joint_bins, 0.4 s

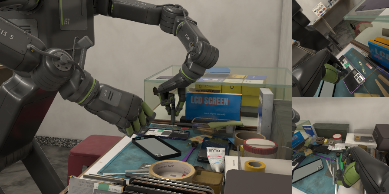R joints 104 86 -144 124 30 -6 93, 370 -243 135, 0 65 -76, 100 0 0, 16, tips 17 25 107, 17 69 108, 6 44 74, -10 40 66, -21 39 59. L joints 78 12 -105 73 -70 100 48, 385 88 84, -3 9 -100, 97 -24 -5, 1, tips 17 -34 124, 16 -56 126, 6 -45 62, -10 -44 55, -20 -38 54. Torso joints 450. Base. Camera 609 -901 349, -29 93 -21, 95 30 -1

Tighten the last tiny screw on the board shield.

128 128 128 128 128 128 128 43 128 128 128 128 128 128 128 128 128 128 128 128 128 128 128 132 118 118 138 109 139 93 0 128 128 128 128 128 128 128 128 128 128 128 128 128 128 128 128 128 128 128
